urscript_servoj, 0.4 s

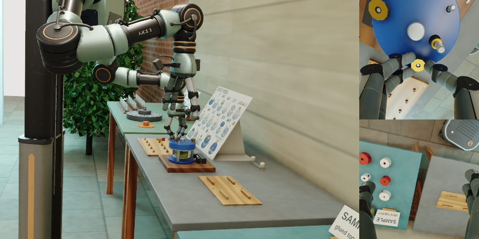R joints 0 54 125 59 -108 -91, 384 -370 349, 3 0 -100, -50 87 -1, 126, tips 0 -75 146, 12 74 147, -12 74 147. L joints -13 21 105 21 -91 47, 348 334 124, 0 0 -100, -75 -66 0, 11, tips 0 15 145, 12 -13 146, -12 -13 146. Torso joints 930. Base. Camera 407 -1477 519, -2 98 -18, 100 4 7
servoj([0.0021, 0.9445, 2.1827, 1.0249, -1.8911, -1.5824]) # right
rq_move(0) # right
set_thumb([0.000, -0.075, 0.146]) # right
set_index([0.012, 0.074, 0.147]) # right
set_middle([-0.012, 0.074, 0.147]) # right
servoj([-0.2287, 0.3722, 1.8338, 0.3641, -1.5893, 0.8147]) # left
rq_move(233) # left
set_thumb([0.000, 0.015, 0.145]) # left
set_index([0.012, -0.013, 0.146]) # left
set_middle([-0.012, -0.013, 0.146]) # left
set_torso([0.930])
set_base([0.000, 0.000, 0.0000])

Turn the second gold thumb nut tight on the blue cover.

servoj([-0.2282, 0.3719, 1.8346, 0.3627, -1.5918, 0.6792]) # left
rq_move(255) # left
set_thumb([0.000, 0.000, 0.138]) # left
set_index([0.012, 0.000, 0.141]) # left
set_middle([-0.012, -0.002, 0.141]) # left
set_base([0.000, 0.000, 0.0002])
